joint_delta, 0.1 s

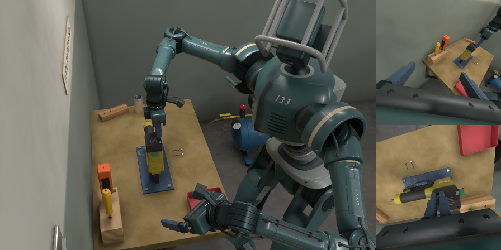R joints 101 61 -101 117 -86 87 -109, 399 -256 233, 0 0 -100, 26 97 0, 7. L joints 48 55 -31 102 105 -65 -36, 517 188 337, 35 -80 -50, -92 -40 1, 110. Torso joints 416. Base. Camera 808 826 1147, -35 -71 -61, -89 45 -1

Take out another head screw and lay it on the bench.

R504500504500505506500493 B500500500
